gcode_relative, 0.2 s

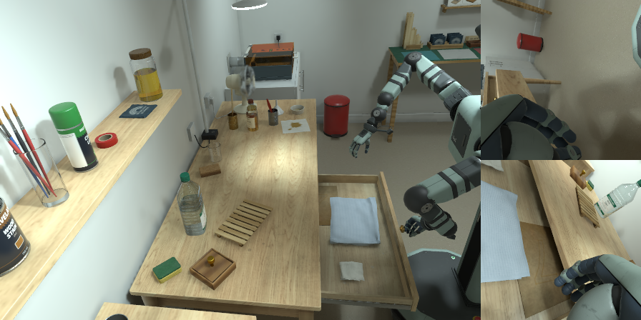R 450 -226 894, 0 0 -100, 82 57 0, 52, tips 12 7 105, 18 72 106, 3 72 105, -11 73 102. L 260 98 692, 44 4 -90, 2 100 6, 3, tips 13 -32 104, 18 -47 105, 4 -47 105, -10 -47 102. Base. Camera 672 1285 1858, 21 -81 -54, -98 -18 -10

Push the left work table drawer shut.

T1 G91 G1 X0.0 Y0.0 Z0.0 A0.0 B0.0 C0.0 S52.5
T2 G91 G1 X6.8 Y0.3 Z-0.8
